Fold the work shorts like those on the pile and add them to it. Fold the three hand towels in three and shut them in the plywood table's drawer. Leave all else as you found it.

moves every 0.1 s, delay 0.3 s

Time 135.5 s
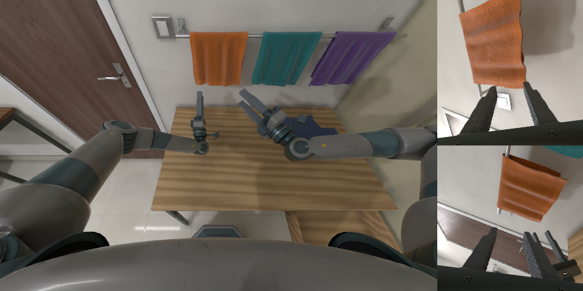C554 R522584368441486579504598520051e642570302 L477610410500444583500583556051e413597328 E500554

R505505503
hold
hold
hold
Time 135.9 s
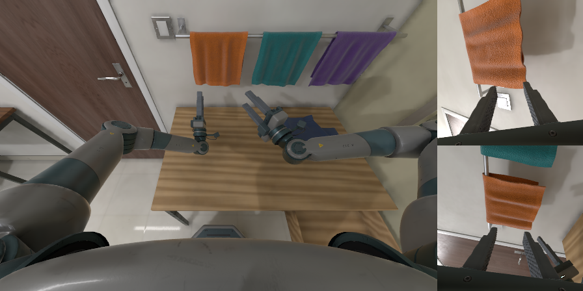C554 R527589372450491586496600508051e641569304 L477610410500444583500583556051e413597328 E500554

hold
hold
R498498498
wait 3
R497506512505505501500
R496512525509510502500
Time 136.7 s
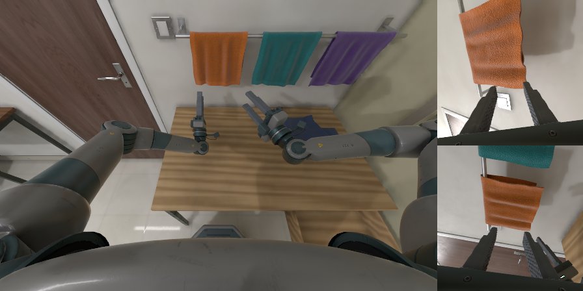C554 R527589372450491586496600508051e640569304 L477610410500444583500583556051e413597328 E500554

R494519534512514503500e462539526
R494519536513514504500e458540525
R494519535514514504500e455540523
R495519534514515504500e454539520
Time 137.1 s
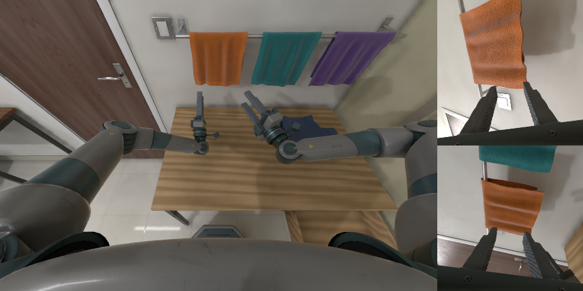C554 R526592378457485589495599514051e637574307 L477610410500444583500583556051e413597329 E500554

R495518533514515503500e451538518
R495519533514515503500e449536516
R495519534513515503500e447535514
R495519534513515504500e444533513
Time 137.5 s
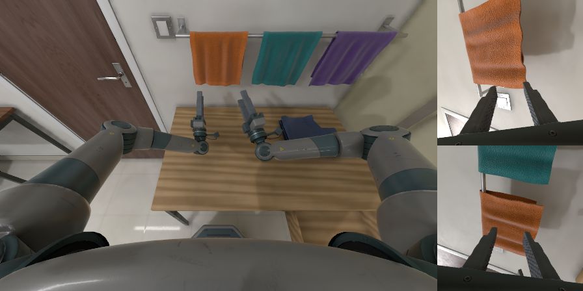C554 R524598390473468591494595531051e622587315 L477610410500444583500583556051e413597328 E500555

R495520533513514504500e440532511
R495519531512513503500e440528509
R496513521508510502500
hold
